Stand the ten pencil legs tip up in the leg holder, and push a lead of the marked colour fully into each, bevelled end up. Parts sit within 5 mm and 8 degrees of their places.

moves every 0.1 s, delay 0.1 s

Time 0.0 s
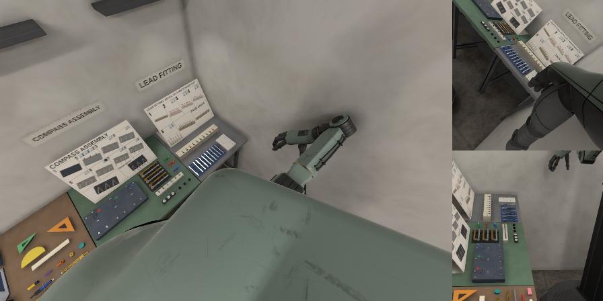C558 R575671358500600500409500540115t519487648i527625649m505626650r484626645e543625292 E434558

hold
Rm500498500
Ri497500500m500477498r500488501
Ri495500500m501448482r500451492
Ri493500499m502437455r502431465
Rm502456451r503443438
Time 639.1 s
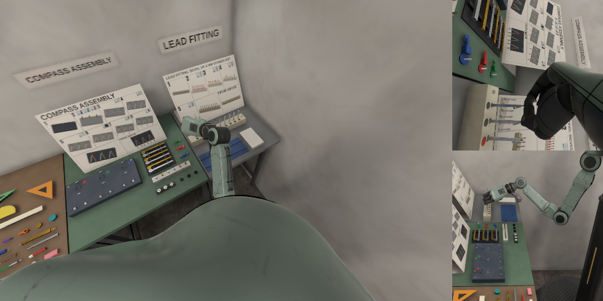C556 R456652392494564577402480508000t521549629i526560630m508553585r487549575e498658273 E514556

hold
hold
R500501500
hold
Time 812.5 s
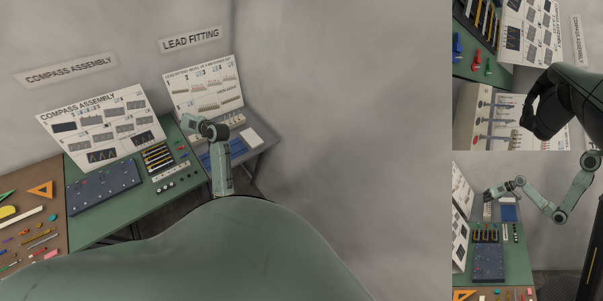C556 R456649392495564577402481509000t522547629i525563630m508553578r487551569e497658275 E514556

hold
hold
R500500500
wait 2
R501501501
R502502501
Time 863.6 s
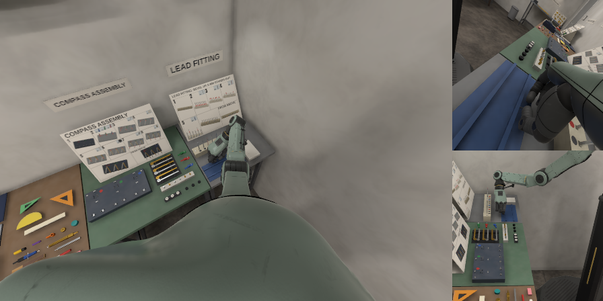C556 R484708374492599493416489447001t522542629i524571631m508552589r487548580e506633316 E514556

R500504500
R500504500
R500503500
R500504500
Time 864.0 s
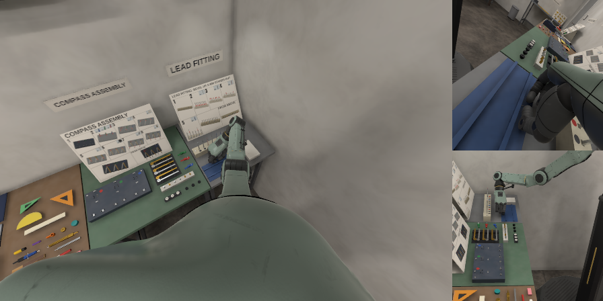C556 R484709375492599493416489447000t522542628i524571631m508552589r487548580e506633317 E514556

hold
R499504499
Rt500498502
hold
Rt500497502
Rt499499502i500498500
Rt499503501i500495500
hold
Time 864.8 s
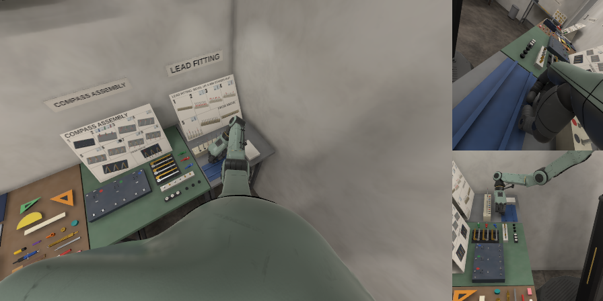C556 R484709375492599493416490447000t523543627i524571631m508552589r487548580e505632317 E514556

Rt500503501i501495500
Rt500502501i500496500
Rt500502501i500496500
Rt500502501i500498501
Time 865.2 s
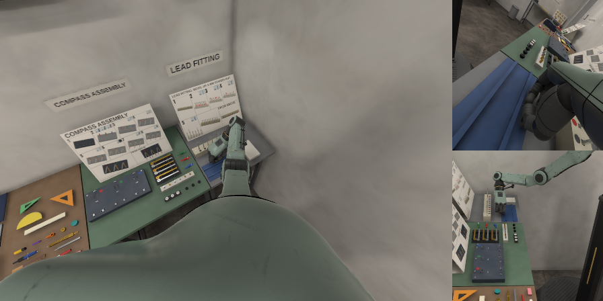C556 R484709375492599493416490447000t522547628i525565630m508552589r487548580e506632317 E514556

Rt500503501
R500503499t500499500i500499500
R500502499t501502499i501497499m500500498r500500497
Ri501496498m500500496r500500496
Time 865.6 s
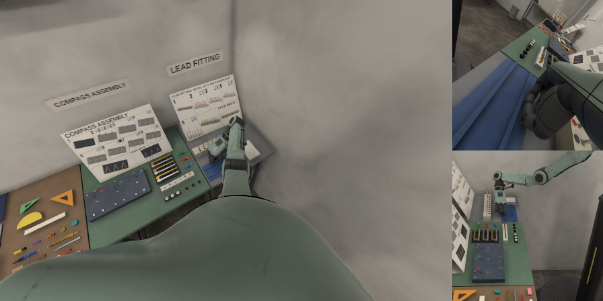C556 R484709375492599493416489447000t522548628i525564631m508552589r487548580e506632317 E514556

R500501499
R500499500m500500496r500500496
Rm500500496
R499498501500502500500m500500496r500500497
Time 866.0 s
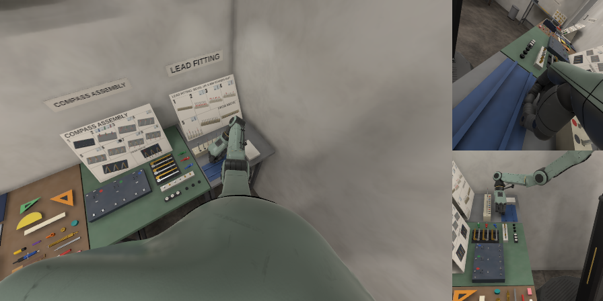C556 R484709375492599493416489447000t522548628i526563630m508552585r487548575e506633317 E514556

R498498502500504500500m500500496r500501497
R498499504500507500500t500502499i500498499
R498499505500510500500t500501500i500499500m500501499r500502499
R497499505500510500500m500500501r500501500
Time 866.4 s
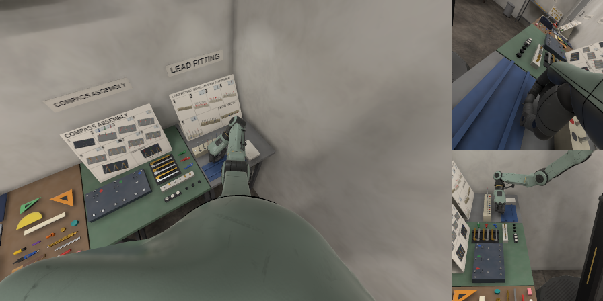C556 R483709376492599493413489453000t522548628i526562630m508553579r487549571e506634316 E514556

R498500504500507500500m500500502r500500501
R499501503500504500500t500502499
Rm500500502r500500501
hold
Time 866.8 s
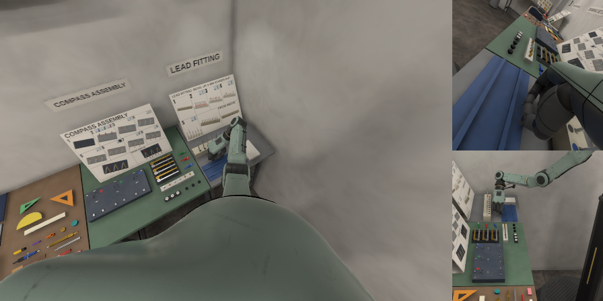C556 R482709377491599494408490463000t522548628i525562630m508553581r487550572e506635314 E514556

R500499500501500501500r500500501
hold
R500500500500500500500
hold
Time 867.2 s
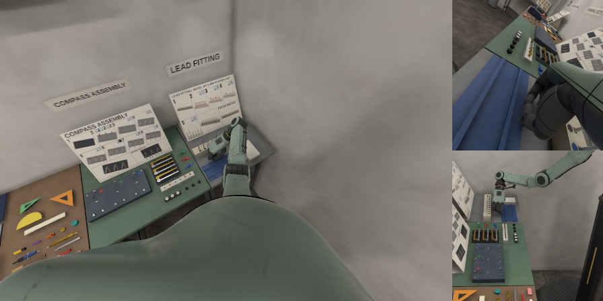C556 R482708378490599495408489463000t522548628i525562630m508553582r487550573e507636314 E514556

hold
R501501498
R502501495
R503501495
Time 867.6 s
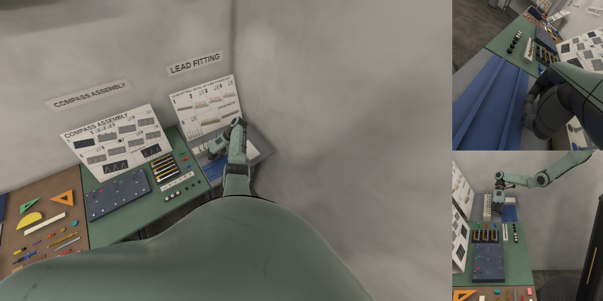C556 R482709377491599494408489463000t522548628i525562630m508553582r487550573e507636313 E514556

R502501497
hold
hold
R500500500
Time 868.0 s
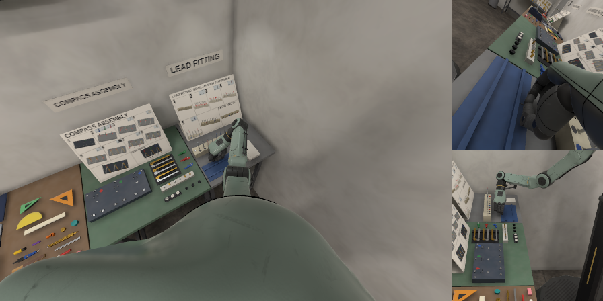C556 R483709376491599494408489463000t522548628i525562630m508553582r487550573e507637312 E514556

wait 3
Ri500498499
hold
Rm500500499
Rr500500499
hold
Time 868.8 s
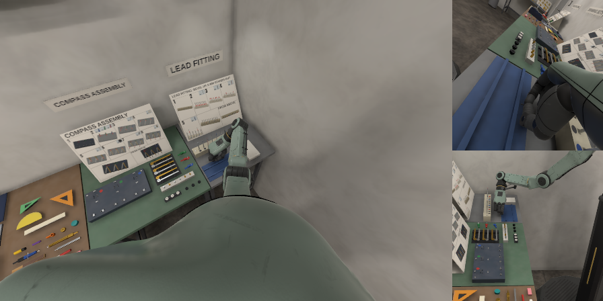C556 R483709376491599494408489463000t522548628i525562630m508553581r487550573e507637312 E514556

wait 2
Rt501504498i501497498m500500499r500500499
Ri501496498m500501497r499501498
Rm500500497r500501497
Rm500500497r500501497
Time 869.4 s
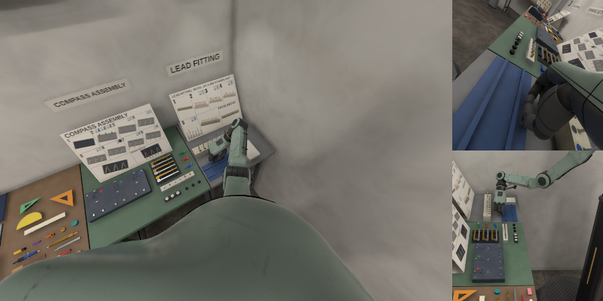C556 R483709376491599494408489463000t522548628i526562630m509553580r487550571e507637312 E514556

Rm500501497
Rt500505498
hold
hold
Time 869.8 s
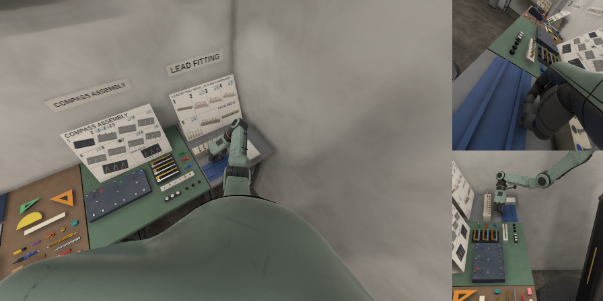C556 R483709376491599494408489463000t522548629i526562630m509554576r487551568e507637312 E514556

R500499500
R500498500t501503498i500498499m500500501
R500496500m500499502r500500502
R500494500m500499503r500499502
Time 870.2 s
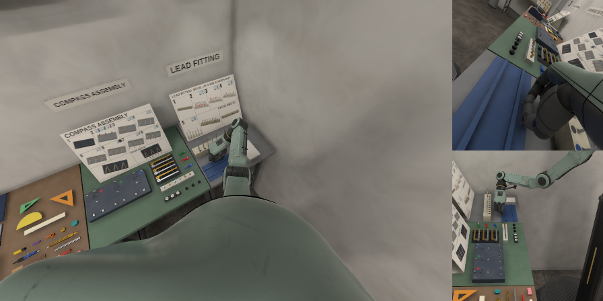C556 R483709376491599494408489463000t522549629i526561630m509554576r487551568e507637312 E514556

R500491499503504502500t501504498i501497499
R500490497506507503500t501505497i501496498m500500501
R500493497505505502500t501506497m500500499r500501499
Rt501507496i500495497
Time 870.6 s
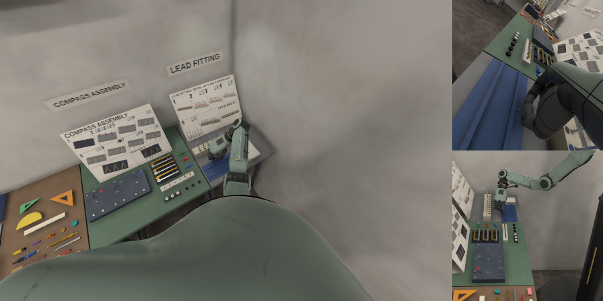C556 R483705375488599499406489467000t522549629i526561630m509553579r487550570e507642306 E514556

Rt502508496i501494497
Rt502510495i502492495
Ri502491495m500501499r500500499
R500500499
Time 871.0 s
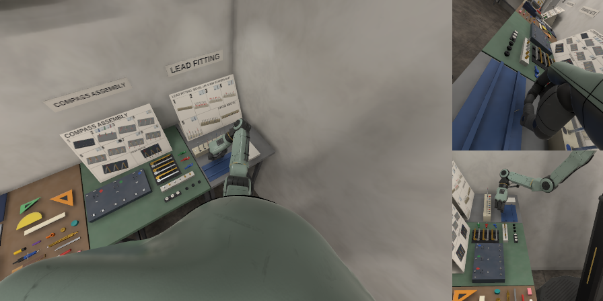C556 R483705375488599501406489469000t522549629i526562630m509553578r487551569e507643304 E514556

Rt502508496i500493496
Ri499494496
Rm500499501r500500501
Ri499493496
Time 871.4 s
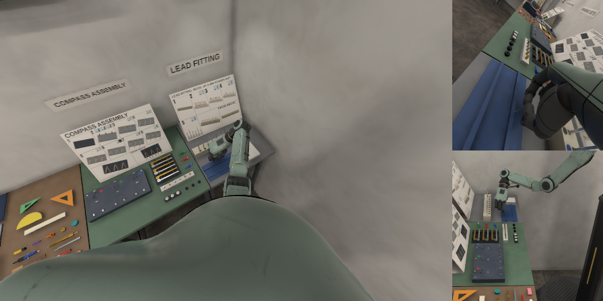C556 R483705376488599501406489469000t522549629i528561630m509554577r487551568e507643304 E514556

Rt502510494i500491495
R500500500499499500500t502508495i501493496m500500501r500499501
R500500501497497499500t501502497i500500498m500498504r500498505
R500500501496493498500t501495500i499507500m499498509r500497508
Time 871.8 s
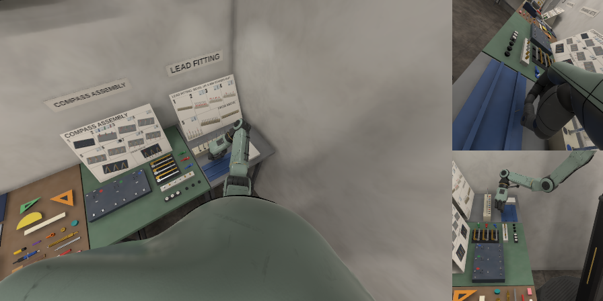C556 R483705376488599501406489468000t521549629i526562630m509553578r487551569e507642305 E514556

R501501501496488497500t501493501i498508501m499500510r500498508
R501502500497485498500t501494501i499506501m500501506r500500506
R501502499499485499500
R501503498500487500500m500501501r500500501
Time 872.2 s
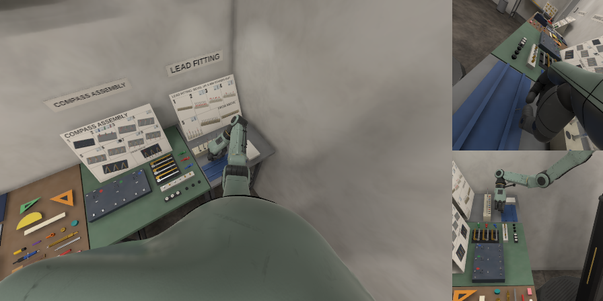C556 R483705375491599493412489454000t522543629i524570631m508552588r487548579e506635314 E514556

R501503497500488500500
R501502498500492499500m500500501
hold
R500500500500499500500
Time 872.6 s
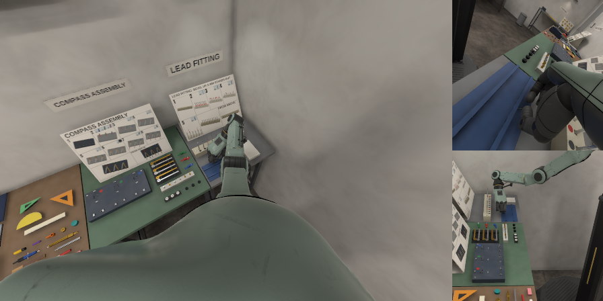C556 R484707374493599492421489439001t522542629i524571630m508553589r487548580e504630319 E514556

hold
hold
R500501500
R500504499
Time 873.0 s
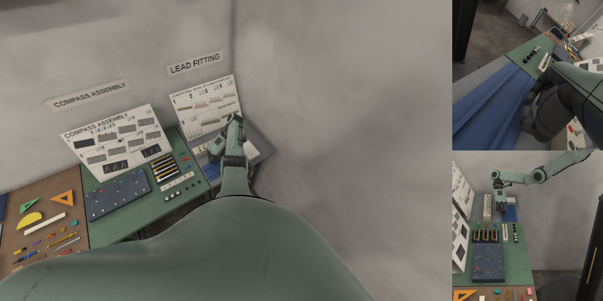C556 R484707374493599492422489439001t522542629i524571630m508552590r487548580e504630319 E514556

R501505499
R501505499
R500504500
R500504500
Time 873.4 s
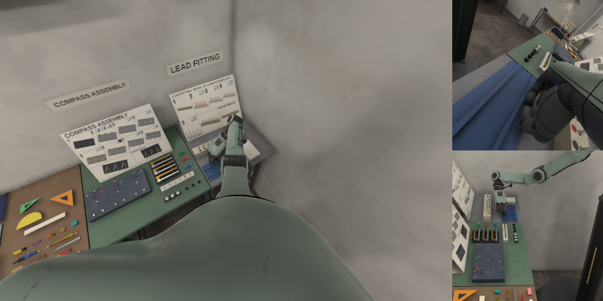C556 R484709374493599492422489439001t522542629i524571630m508552590r487548580e505630320 E514556

R500504500
R500504500
hold
R499504499t499499502
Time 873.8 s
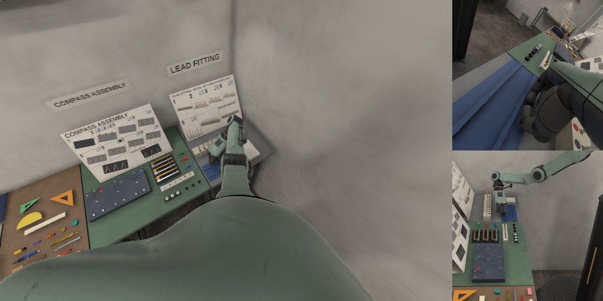C556 R484709375493599492422490439000t523543627i524570630m508552590r487548580e504629321 E514556

hold
Rt499498503
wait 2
Rt499499502i500498500
R499504499t499503501i500495500
hold
Ri501496500
